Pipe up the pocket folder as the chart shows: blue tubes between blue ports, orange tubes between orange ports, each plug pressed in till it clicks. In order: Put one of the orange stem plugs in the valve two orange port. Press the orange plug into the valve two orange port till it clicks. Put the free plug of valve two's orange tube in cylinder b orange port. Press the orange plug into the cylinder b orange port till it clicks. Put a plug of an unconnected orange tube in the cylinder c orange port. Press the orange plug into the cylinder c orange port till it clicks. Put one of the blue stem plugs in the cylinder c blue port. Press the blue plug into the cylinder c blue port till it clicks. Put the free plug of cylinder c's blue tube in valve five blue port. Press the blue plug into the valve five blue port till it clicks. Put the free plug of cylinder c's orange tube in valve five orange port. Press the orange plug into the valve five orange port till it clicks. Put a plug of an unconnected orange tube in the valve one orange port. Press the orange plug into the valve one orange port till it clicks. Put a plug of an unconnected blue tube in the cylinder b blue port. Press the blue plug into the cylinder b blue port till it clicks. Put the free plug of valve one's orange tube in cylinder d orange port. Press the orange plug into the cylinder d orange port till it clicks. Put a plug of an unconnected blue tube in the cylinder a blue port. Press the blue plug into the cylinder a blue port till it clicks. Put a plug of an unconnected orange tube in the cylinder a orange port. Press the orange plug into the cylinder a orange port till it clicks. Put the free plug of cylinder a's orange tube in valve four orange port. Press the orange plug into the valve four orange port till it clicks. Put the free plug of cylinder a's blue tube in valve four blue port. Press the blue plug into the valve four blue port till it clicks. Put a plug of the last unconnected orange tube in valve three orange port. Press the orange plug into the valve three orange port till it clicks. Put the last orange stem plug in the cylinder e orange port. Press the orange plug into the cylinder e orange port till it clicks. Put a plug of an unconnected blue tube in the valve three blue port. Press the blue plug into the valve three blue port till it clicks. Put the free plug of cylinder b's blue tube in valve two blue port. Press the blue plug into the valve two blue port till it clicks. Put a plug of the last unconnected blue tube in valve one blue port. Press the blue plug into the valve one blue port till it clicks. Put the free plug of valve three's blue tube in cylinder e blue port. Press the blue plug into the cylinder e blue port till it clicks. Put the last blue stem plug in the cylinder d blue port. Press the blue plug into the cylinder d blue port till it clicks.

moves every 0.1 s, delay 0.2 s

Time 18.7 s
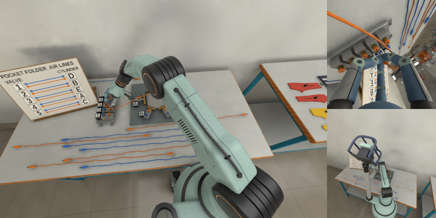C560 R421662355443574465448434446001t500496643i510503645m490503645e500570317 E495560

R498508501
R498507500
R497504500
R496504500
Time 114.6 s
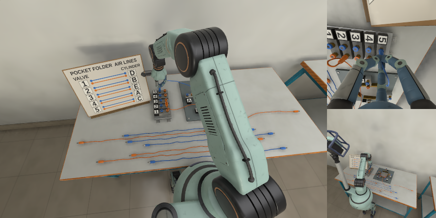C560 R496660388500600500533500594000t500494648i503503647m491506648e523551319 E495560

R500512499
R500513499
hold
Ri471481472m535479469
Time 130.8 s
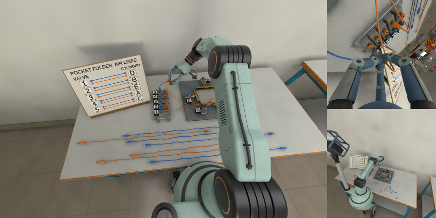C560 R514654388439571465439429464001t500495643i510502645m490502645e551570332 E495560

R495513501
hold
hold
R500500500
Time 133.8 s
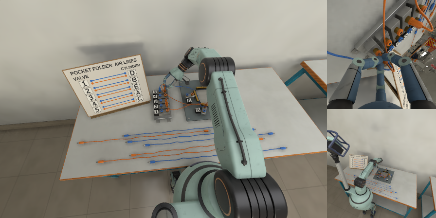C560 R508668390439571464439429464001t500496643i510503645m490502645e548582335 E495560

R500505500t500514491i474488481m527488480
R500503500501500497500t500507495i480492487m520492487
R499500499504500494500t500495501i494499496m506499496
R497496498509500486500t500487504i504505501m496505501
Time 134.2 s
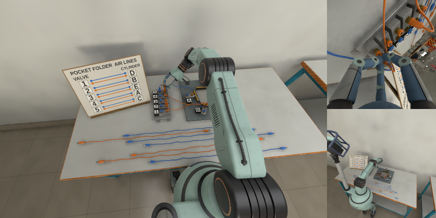C560 R508668390439570464439429464000t500497642i510503645m490503645e548583335 E495560

R496491497514500477500t500487505i506506502m494507502
R494486496517500470500t500490503i506507502m494508502
R493485494518500468500t500497501i503505502
R493487494518500470500i500501501m499504501
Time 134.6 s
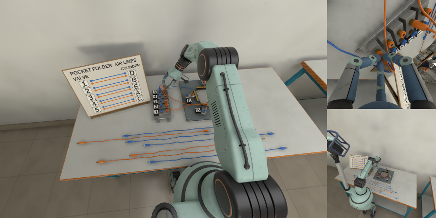C560 R507667389455585474426448457011t500487645i513505645m488505646e542568331 E495560

R493490496515500475500t500505500i496498500m504500500
R495493498509500485500i495496499m505498500
Rt500505500i495496499m506497499
R500500500501500499500t500505500i495497500m505497500
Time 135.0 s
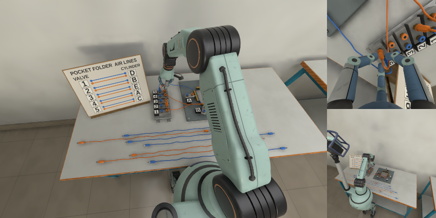C560 R506662388495600497414494450019t500484646i515509647m484509647e529550321 E495560

Rt500504500i496498500m505498500
Rt500505500i496498500m505498500
Rt500505500i495497500m506498500
Rt500505500m506498500
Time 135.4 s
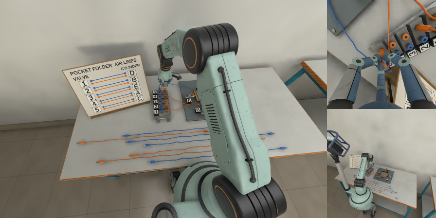C560 R505661388500600500413500450005t500491646i509505647m489505647e527549319 E495560

Rt500506499i495497499m507498499
Rt500507499i493496499m503500499
Rt500503498m503500498
Rt500509495i490494494m512494494
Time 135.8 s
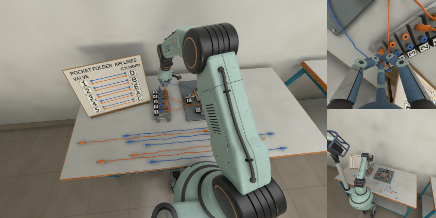C560 R505661388500600500413500450001t500493648i508504648m491503648e527549319 E495560

Rt500519488i478487483m525486483
Rt500528482i469482471m535481472
R500502500t500530479i467481468m537480468
R501505500
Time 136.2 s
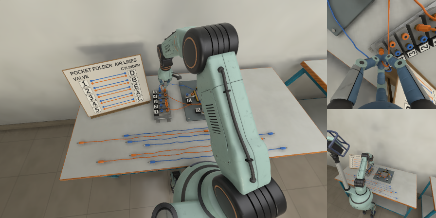C560 R505661388500600500413500450000t500493648i505503648m492504648e527549319 E495560

R501509501
R501512500t500528481i469481471m535480470
R500513500t500525484i473483476m531482475
R500510500t500521488i478486482m527485481
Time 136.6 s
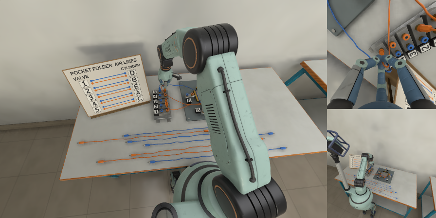C560 R506662389500600500414500450000t500494647i504503647m492504648e527549320 E495560

Rt500517491i482489487m522487486
Rt500512494i487492492m517490491
Rt500509496i492494495m512493494
R500509500t500509496
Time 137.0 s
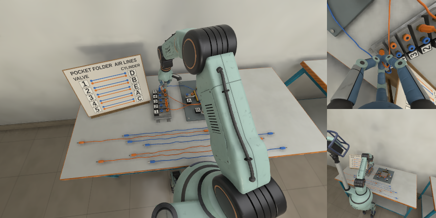C560 R506663389499600501414500450000t500494648i504504648m492504648e527550321 E495560

R500504500t500503497i497497496m506497496
R500498500t500491499i508504499m495503498
R500494500t500483499i515508499m488507499
R500489500t500482499i515509499m487509499
R500479500t500489500m488509500
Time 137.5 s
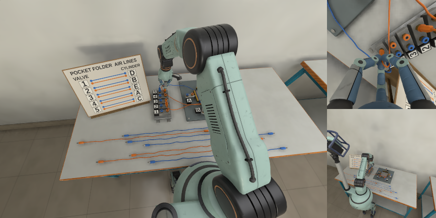C560 R506662388500600500414500450004t500490647i509505647m490505647e528549320 E495560

R500472500i505503500m494504500
R500469499m498501500
R499468498
R492473493499505503500
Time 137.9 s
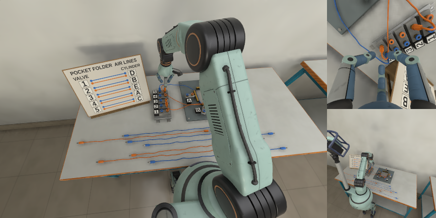C560 R506652388500600500414500450033t500476647i521512646m478513646e528545317 E495560

R482480486499511507500m501499500
R471488476496519510500
R462494470493525512500
R460498468491528513500
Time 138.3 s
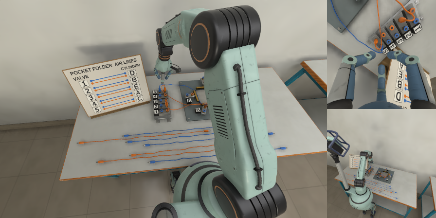C560 R500641384493600500408493460033t500476647i521512646m479512646e529538312 E495560

R461501469489528512500
R464503471488528511500
R465505472487529510500
R466505473485529509500
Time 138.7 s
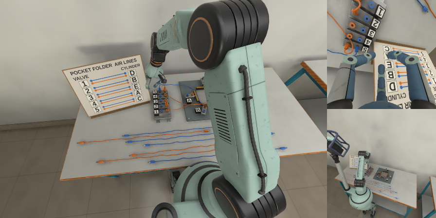C560 R482640370473596494404474503033t500476647i521512646m479512646e527533307 E495560

R467505474484528508500
R468507475484528507500
R469507475484528506500
R469507476483528506500
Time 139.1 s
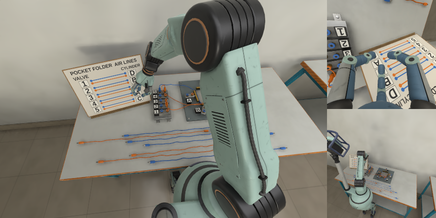C560 R466642359458590489419468549033t500476647i521512646m479512646e524532304 E495560

R469507476482527505500
R470507476481526504500
R470507475481526503500
R470507475481526502500
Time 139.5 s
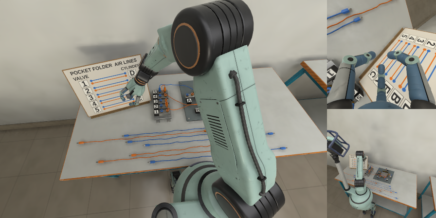C560 R452645348446583487450480584033t500476647i521512646m479512646e519533303 E495560

R469507475480526502500
R468508475480526501500
R469508476480525501500
R469508475480525500500
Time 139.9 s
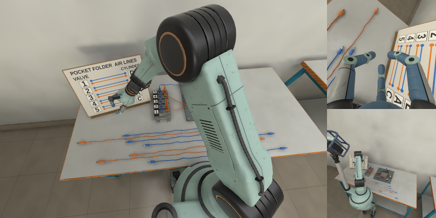C560 R438648337438577487488507599033t500476647i521512646m479512646e513534301 E495560

R468509474480524500500
R467511474480524500500
R466513474479524499500
R465514472478525499500
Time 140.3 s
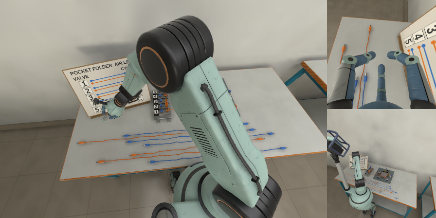C560 R423652326433573489525537590033t500476647i521512646m479512646e505537297 E495560

R465515472479524498500
R463518471479524498500
R462522471479524498500
R463526473480524498500
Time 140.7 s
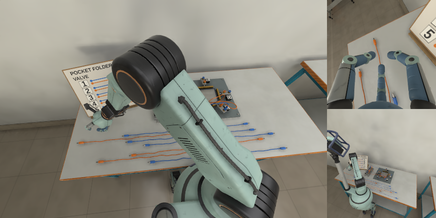C560 R407659314430571491555561558033t500476647i521512646m479512646e494542293 E495560

R465529476481522499500
R472531483485517499500
R480529491490512499500
R490517497495507500500
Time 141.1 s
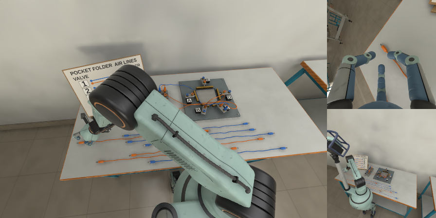C560 R391671303429570494569571516033t500476647i521512646m479512646e481553287 E495560

hold
hold
hold
R492507504
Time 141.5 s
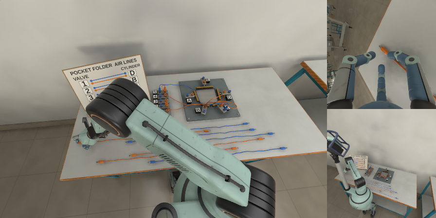C560 R387677302429570495570571505033t500476647i521512646m479512646e476560286 E495560

R485512506500499500500
R485513504
R488511501501499500500t500507499i496498500m505498500
R492509499t500513499i490495500m510495500
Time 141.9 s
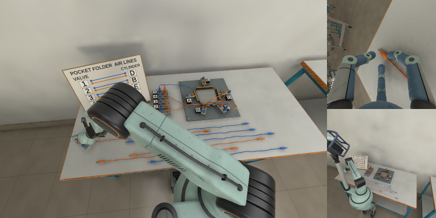C560 R383680304429570494570571505033t500476647i521512646m479512646e475565286 E495560

R496506500500500500500t500511500i490494500m510494500
R499505500t500501500i498499499m502499499
R500503500t500506498i492495496m508495496
R500502500t500511494i486493491m515492491
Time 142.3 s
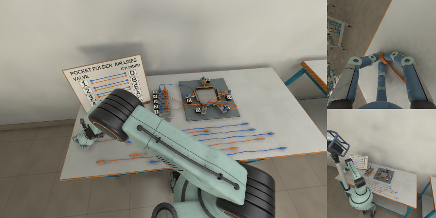C560 R380684304429571494570571506013t500487646i513507647m487507647e473570286 E495560

Rt500516492i481490489m519490489
Rt500510494
Rm517494490
Rt500507496
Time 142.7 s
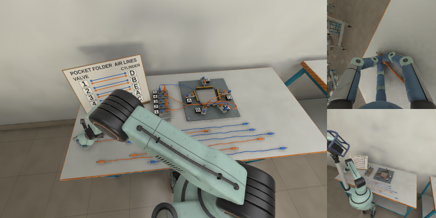C560 R380685304429571494570571506002t500494642i510503644m490503644e472570286 E495560

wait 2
R505488499500500499500
R513474499501499498500i484495491
R528467502504497494500
R541468506506495490500
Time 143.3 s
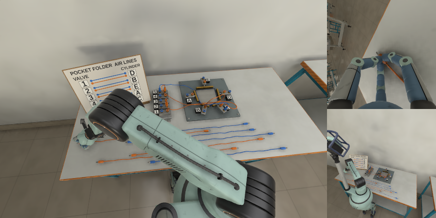C560 R381683303430571494571570506002t500495642i510503644m490503644e473568286 E495560

R546472508507494487500
R547477509507494485500
R544483510507494485500
R541487510507493486500
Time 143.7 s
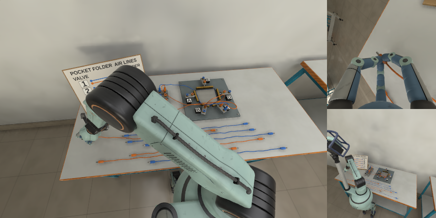C560 R397669305440580496578560516002t500495642i510503644m490503644e482550285 E495560

R539488509508493485500
R540489509508493484500
R544489511509492482500
R550488514511491480500
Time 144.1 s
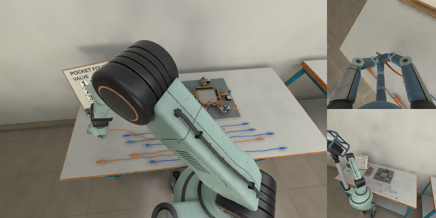C560 R415662309458591500587540529002t500495642i510503644m490503644e491538283 E495560

R554487517513491478500
R557488518514490476500
R558490517513490476500
R558491518513490476500
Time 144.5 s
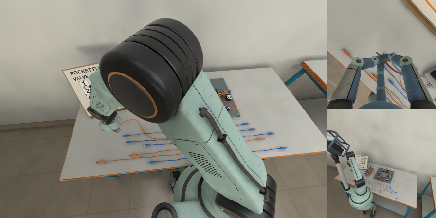C560 R438657315484598511589509545002t500495642i510503644m490503644e498530281 E495560

R558493519513490476500
R558495519513490477500
R559498520512490479500
R559500521511491480500
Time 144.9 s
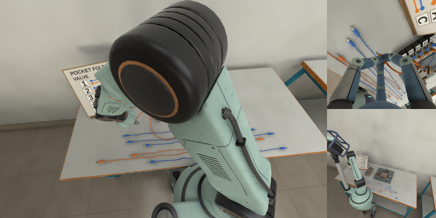C560 R464653322515595528578471556002t500495642i510503644m490503644e502525279 E495560

R557504524510493483500
R554508526509494485500
R545512530506496489500m517495490
R533515532503498494500
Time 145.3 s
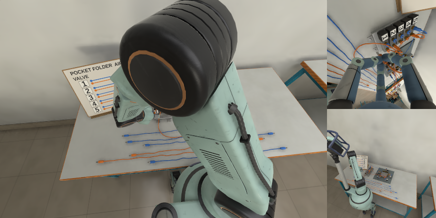C560 R490653331535582545558443558002t500495642i510503644m490503644e505525281 E495560

R520517528502499497500
R509516520i483495491
R503510511
R501504503
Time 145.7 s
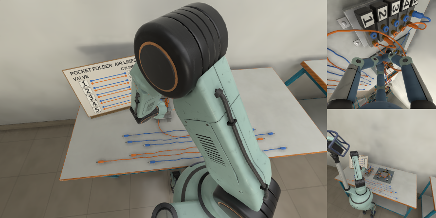C560 R505659344542575551549434557002t500495642i510503644m490503644e506531291 E495560

hold
hold
R496503499502500501500
R494507498503500501500
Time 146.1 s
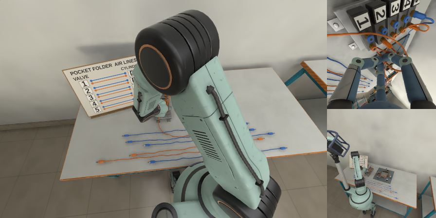C560 R506662347542575552548434557001t500495642i510503644m490503644e505533294 E495560

R497507499
R501504500
R503503501
R503503501
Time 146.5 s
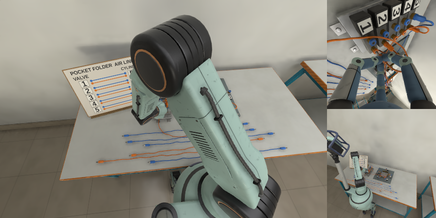C560 R505664346541574554549433555001t500495642i510503644m490503644e503535294 E495560

R501503501
R498502500
R499502499
R501504500m517494490
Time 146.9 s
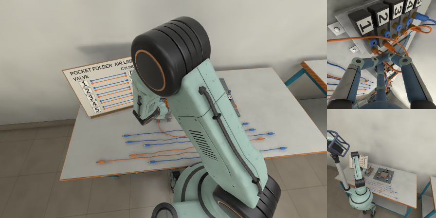C560 R506665347541574554549433555001t500495642i510503644m490503644e503536295 E495560

R501506500i483496490
R500506500
Rt500505497
Rm517493490
